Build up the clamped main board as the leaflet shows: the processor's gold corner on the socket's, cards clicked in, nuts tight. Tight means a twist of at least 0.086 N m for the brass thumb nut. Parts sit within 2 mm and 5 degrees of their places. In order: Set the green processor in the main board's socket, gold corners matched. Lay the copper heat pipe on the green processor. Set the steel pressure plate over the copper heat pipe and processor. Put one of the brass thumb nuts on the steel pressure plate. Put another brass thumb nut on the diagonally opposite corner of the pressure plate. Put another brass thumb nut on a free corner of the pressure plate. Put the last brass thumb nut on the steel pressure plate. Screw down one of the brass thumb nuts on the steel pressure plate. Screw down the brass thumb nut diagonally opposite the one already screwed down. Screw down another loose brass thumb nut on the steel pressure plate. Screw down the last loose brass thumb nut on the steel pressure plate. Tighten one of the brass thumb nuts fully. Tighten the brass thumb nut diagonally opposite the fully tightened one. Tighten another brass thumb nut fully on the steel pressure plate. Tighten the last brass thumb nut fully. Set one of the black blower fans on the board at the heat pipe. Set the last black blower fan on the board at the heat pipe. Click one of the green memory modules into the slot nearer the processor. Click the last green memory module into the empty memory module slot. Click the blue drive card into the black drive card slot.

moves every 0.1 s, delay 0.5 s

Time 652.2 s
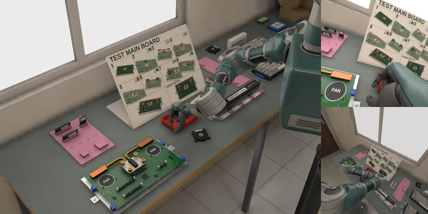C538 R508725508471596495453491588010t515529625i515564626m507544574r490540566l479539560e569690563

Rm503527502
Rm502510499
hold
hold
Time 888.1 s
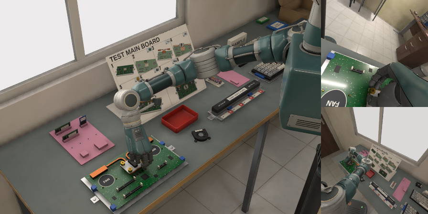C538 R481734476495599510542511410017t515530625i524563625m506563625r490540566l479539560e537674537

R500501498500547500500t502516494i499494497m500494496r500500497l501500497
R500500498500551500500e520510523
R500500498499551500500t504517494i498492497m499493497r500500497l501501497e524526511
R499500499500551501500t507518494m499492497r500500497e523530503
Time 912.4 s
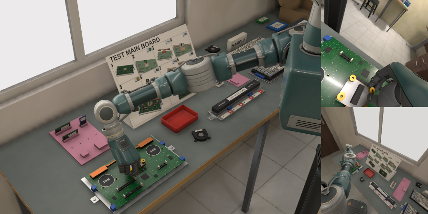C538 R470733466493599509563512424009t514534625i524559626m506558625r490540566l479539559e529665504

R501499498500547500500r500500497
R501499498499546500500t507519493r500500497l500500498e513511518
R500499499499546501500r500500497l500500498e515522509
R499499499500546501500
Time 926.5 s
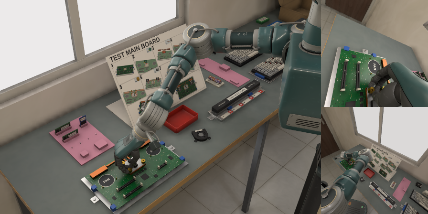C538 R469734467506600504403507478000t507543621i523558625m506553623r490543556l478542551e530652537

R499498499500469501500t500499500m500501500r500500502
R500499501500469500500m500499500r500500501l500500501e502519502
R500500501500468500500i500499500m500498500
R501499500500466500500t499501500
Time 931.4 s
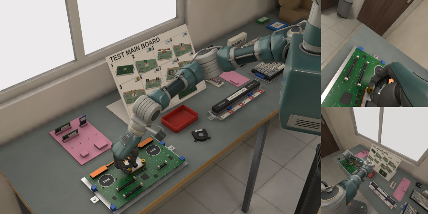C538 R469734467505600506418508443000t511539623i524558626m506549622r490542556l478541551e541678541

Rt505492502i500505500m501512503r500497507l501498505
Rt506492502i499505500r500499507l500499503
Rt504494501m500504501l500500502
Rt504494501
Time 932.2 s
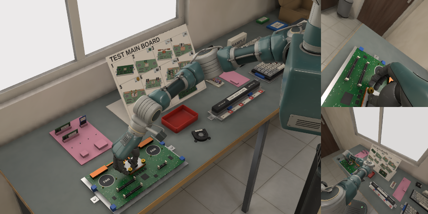C538 R469734466505600507418508443014t513533624i524563626m506562626r490540564l478540557e541678541

R500479500i500499500l501499501
R500474500t498500500
R501476499t498503500
R501484499
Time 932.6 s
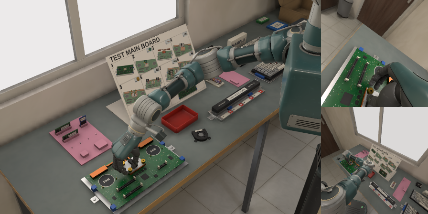C538 R469733466505600507418508443018t517531624i523564625m506563625r490540566l478540558e541678541

Rt499503500
R501498499
hold
hold
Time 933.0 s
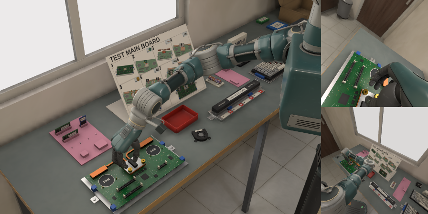C538 R470725466505600507418508443021t517527625i523563625m506563625r490540566l479539560e540675542

Rt499499500i500502501
Rt499491501i499512502m499495496
Rt499477502i497526502m499482478
Rt500465500i494535499m500479460
Rt501467497i495530496m501488458
Ri495517496m501497475
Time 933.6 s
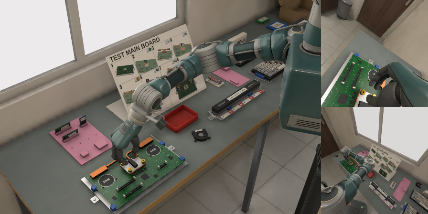C538 R470722466506600507418508443018t515530625i523563626m506563625r490540566l479539560e539673543

Ri497506498
Rm500501496
hold
R503499501499500501500t500508501i500496501
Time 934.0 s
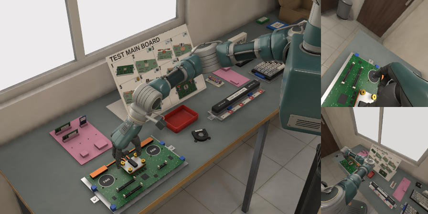C538 R470722466506600507418508443051t515503626i519595627m506542593r490540566l479539560e539673543

R510498506498501504500t500511501i500491501
R520497515496502508500t500513501i500488501
R532496524493504513500t500502500i500498500
R540496532491505516500t500509501i500493501m500500498r500501498l500500499
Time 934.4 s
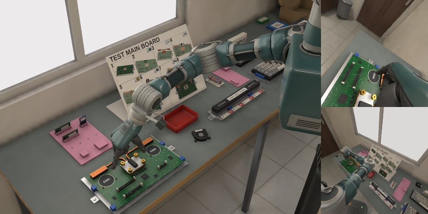C538 R470722466506600507418508443071t515488623i516605624m506543576r490540566l479539560e539673543

R546497535491505517500t499503500i499497500m500500499r500501500l500501500
R547499535492505516500t500506500i500495500r500500499l500500499
R547500535494507514500t500511500i500490500m500500498r500500498l500500498
R547501534496508509500t500498499i500500499m500500501r500500501l500500501e565504530
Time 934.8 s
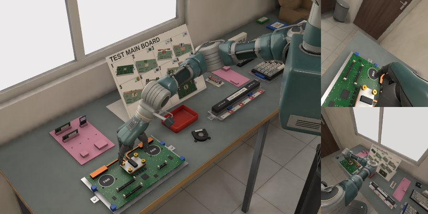C538 R475721470498600502417499445053t516501625i516593626m506543575r490540566l479539560e544675549

R546502534499509503500r500500501l500500501e556495525
R544504534502511496500e546488521
R543505533504511490500e536482519
R542506533504511486500e529477518
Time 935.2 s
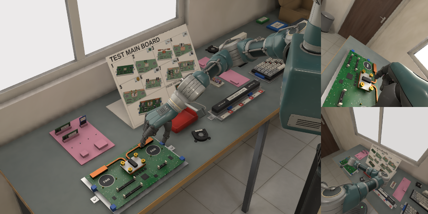C538 R492720485474596490416473453046t515506625i515590626m506543574r490540565l479539559e569683569

R541509533503511484500
R538511531502510485500
R533512527501509487500
R526512521500507490500
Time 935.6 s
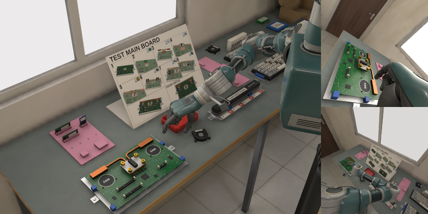C538 R511721500471596493411471466048t515503624i515590625m506543574r490540566l478539559e593683580

R518509514499505493500
R510506507499502496500
R504502502500501498500
hold
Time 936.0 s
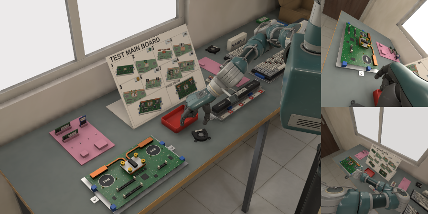C538 R528725514491600499403491479049t515503624i515590625m506543574r490540566l478539559e605674587

hold
hold
hold
R500503498501496500500
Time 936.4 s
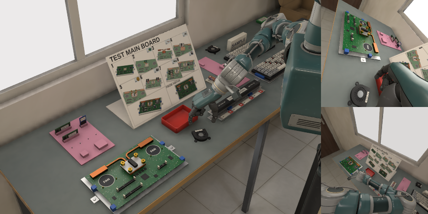C538 R535729520499600498401499485049t515503624i515590625m506543574r490540566l478539559e612668589

R499507498501492500500
R498515498501490501500
R499520499501490501500
R500524499501493500500
R501523499
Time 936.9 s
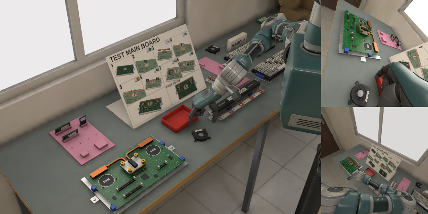C538 R535729520500600498401500486049t515503624i515590625m506543574r490540566l478539559e612668589

R501520498
R501514498
R500508499
R500504499
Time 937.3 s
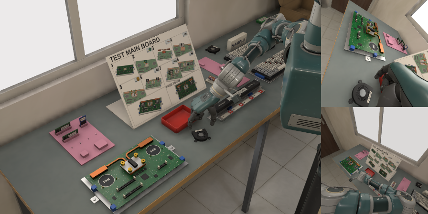C538 R534735520499600500404499473049t515503624i515590625m506543574r490540566l478539559e612669589

R500502499
hold
hold
R501499499
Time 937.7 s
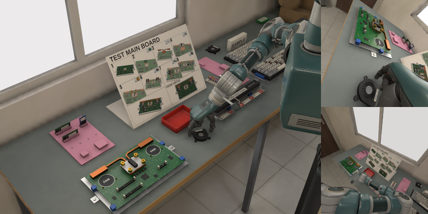C538 R534743520500600500404500470049t515503624i515590625m506543574r490540566l478539559e612672587

R501498499
hold
hold
hold
Rt500507500i500493500
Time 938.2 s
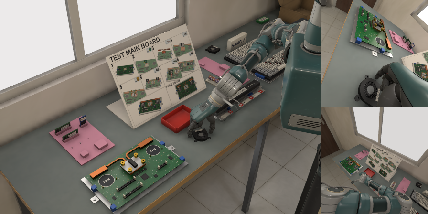C538 R534744520499600500404499471049t515503624i515590625m506543574r490540566l478539559e612673587

hold
Rt500507500i500494500
Rt500506500i500494500
Ri500494500
Rt500504500i500495500
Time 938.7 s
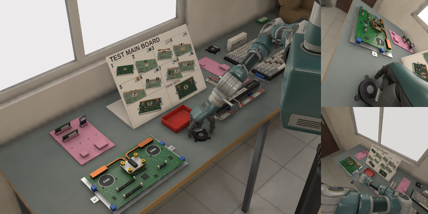C538 R534744520500600500404500471048t515503624i515590625m506543574r490540566l478539559e612673587

Rt500502500i500497500
Rt501509500i501492500m500500498r500500498l501500499
Rt501515499i501486499m500500497r500500497l501500497
Rt501516498i502485498m500500497
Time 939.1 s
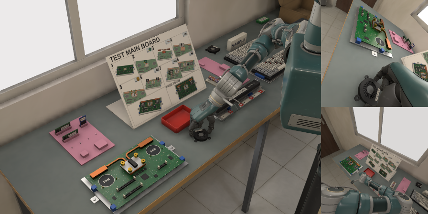C538 R534744520500600500404500471036t515512624i515581625m506543574r490540566l478539559e612673587

Rt501517498i502483497m500500497r500500497l501500497
Rt501517498m500500497r500500497
Rm500500497l500500498
Rm500500497r500500497l500500498
hold
R500498499m500500497r500501497l500501498
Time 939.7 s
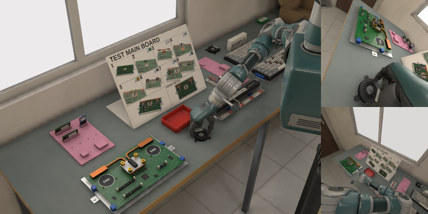C538 R534744520500600500404500471033t515513624i515579625m506543571r490540563l479539557e612673587

R500495499
R500489499m500500497l500501498
R500483498500500501500m500501498r499501499
R495477495500499503500
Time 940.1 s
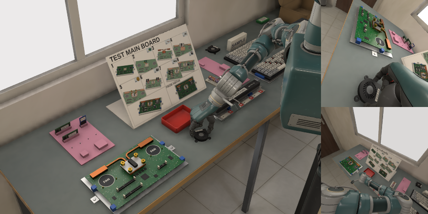C538 R534744520500600500404500471033t515513624i516579625m506544568r490540560l479539554e612673587

R487471490499497506500e493493503
R476468483499495510500i501484498m500501499r500501499l500501499e487499501
R466467478499494514500e482507497
R459470474498494516500e477514493
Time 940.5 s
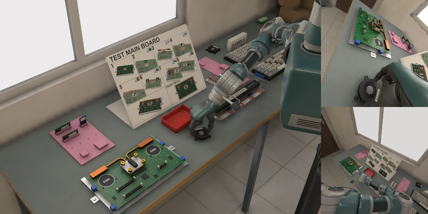C538 R534741520499600500404500471033t515513624i516579625m506544564r490541557l479540552e612672588

R455475473497494517500
R453481472497495515500
R452486471498497512500
R450489470498498508500
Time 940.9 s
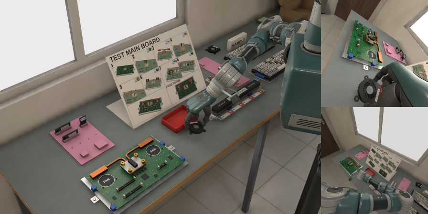C538 R526729515489599499407489466034t515513624i516579625m506545563r490542556l478541551e608670588

R449493469499499505500
R449496468499499503500e451511473
R450500467500499501500
R450503467501498498500
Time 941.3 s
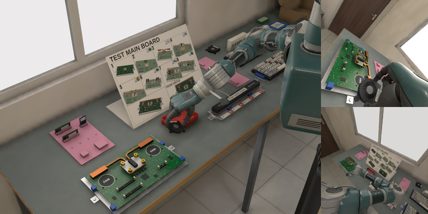C538 R506719504468594494414468460034t515513624i515579626m506545563r490542556l478542551e597678584

R451507466502498494500
R452511465503497489500
R454515464504495485500
R459517464504494483500
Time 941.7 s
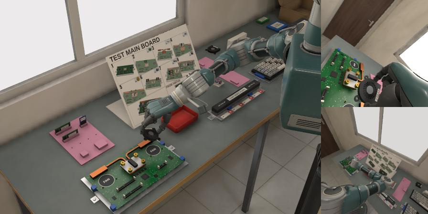C538 R484716490462592491417462458034t515513624i515579626m506545563r490542556l478542551e577685573

R466520466504494484500
R475522471504495486500
R484522477503497489500
R492519485502498493500
